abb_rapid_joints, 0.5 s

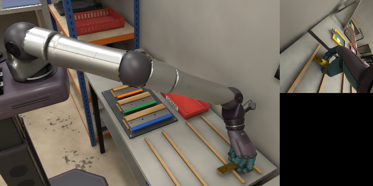R joints 46 94 51 34 81 -66 -94, 598 -454 870, -14 2 -99, 2 -100 -2, 32, tips 15 23 125, 24 71 126, 6 70 125, -10 40 66, -22 39 60. Torso joints 838. Base. Camera 76 -731 1552, 36 71 -61, 89 -46 0
MoveAbsJ [45.9,94.4,51.1,34.2,81.4,-65.9,-93.8], vmax, fine, tool0;
g_MoveTo 32.5;
Set_thumb [15.1,23.2,124.8];
Set_index [23.7,70.8,125.8];
Set_middle [6.1,70.4,125.0];
Set_ring [-10.0,40.3,66.0];
Set_little [-21.7,38.9,59.6];
Set_torso [838.0];
Set_base [0.0,0.0,0.0];

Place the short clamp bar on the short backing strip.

MoveAbsJ [45.9,94.5,51.0,34.2,81.4,-65.8,-93.8], vmax, fine, tool0;
g_MoveTo 7.3;
Set_thumb [15.2,32.4,124.4];
Set_index [23.8,61.2,125.3];
Set_middle [6.1,63.3,125.0];
Set_ring [-10.0,40.6,66.1];
Set_little [-21.5,38.9,59.7];
